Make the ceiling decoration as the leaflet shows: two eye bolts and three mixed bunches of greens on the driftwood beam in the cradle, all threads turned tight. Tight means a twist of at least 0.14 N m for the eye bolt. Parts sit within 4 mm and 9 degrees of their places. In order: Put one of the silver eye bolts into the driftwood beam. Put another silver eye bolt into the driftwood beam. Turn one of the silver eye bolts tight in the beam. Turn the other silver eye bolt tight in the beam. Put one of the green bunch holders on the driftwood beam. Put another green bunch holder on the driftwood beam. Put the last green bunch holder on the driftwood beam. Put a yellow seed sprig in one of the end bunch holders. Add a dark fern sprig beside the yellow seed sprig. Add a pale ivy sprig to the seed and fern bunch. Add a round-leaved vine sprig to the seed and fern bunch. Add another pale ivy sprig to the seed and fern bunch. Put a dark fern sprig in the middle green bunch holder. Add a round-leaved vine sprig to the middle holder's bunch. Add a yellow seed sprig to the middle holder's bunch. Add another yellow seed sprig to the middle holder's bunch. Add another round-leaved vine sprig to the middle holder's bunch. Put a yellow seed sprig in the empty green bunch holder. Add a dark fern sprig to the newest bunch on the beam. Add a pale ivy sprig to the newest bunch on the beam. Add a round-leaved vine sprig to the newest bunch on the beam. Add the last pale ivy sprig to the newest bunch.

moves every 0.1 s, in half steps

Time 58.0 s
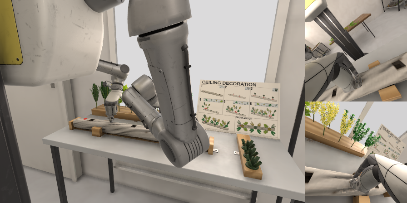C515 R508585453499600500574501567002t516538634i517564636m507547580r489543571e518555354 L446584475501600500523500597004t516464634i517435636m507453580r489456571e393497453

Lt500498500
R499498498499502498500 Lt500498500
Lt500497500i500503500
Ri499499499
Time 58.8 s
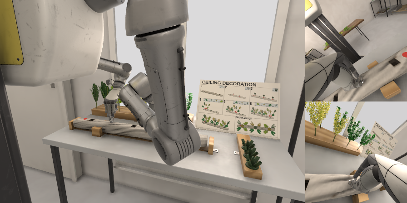C515 R508581453500600500578500563001t517538634i517564635m507547580r489543571e516554356 L447581475500600500530500596001t516462635i517438635m507453580r489456571e393495454

R499486498500418500500e603478473 L497486499500416500500t500499499i500501500e440500504
R501498497500394500500t500499500e632462465 L497498497500392500500t500502500i500498501e411506499
R501498497501386502500t500499500i500501500 L499500498499386498500
R499496498501386502500t500499500 L497500499499386498500e390506488
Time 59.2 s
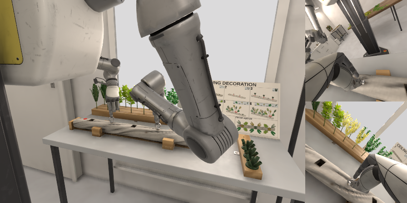C515 R508580453501600499520501598001t517538634i517563635m507547580r489543571e540547350 L447579475499600501462499593001t516462634i517437636m507453580r489456571e376495454

R499496496501388504500 L497500497499388498500
R501496497501392504500 L496498499501390497500
R503498497499396504500 L497498499501394497500
R503498497499400503500 L497500497501400496500e422510470
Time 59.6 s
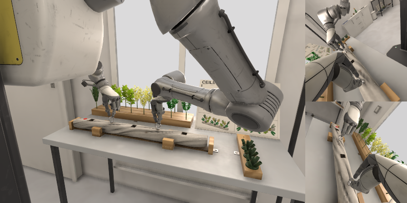C515 R507580453502600500445501584001t516538634i517564635m507547580r489543571e565528356 L446579475497600500408498538002t516462634i517437636m507453580r489456571e354494450

R504496499499404503500 L500500494501404496500e430564444
R503496501499402503500 L502500493501402496500e442610419
R500496500499396503500e495438595 L500500494503396497500
R500494500499392503500 L499498496504390499500
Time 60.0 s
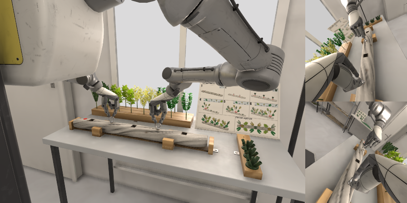C515 R508580453502600500407502536001t516538634i517564635m507547580r489543571e572509373 L447579475499600498402498478002t516462634i517437636m507453580r489456571e343511436

R499494498497388503500 L499498498504386499500
R500494500497386503500 L500500500504386499500
R498496501498386501500 L499502498504386501500
R497496499497388499500 L499502498503386501500
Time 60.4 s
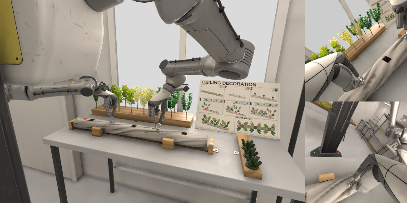C515 R508580453500600501414500448001t516538634i517564635m507547580r489543571e561505392 L446579475501600499457499410002t516462634i517437636m507453580r489456571e353535418

R497498499497388499500 L499500496503386501500
R499504498497404499500 L501506496503402503500e613544467
R499522498499444498500 L501524496501444504500
R499532498499498498500 L501532496501498504500
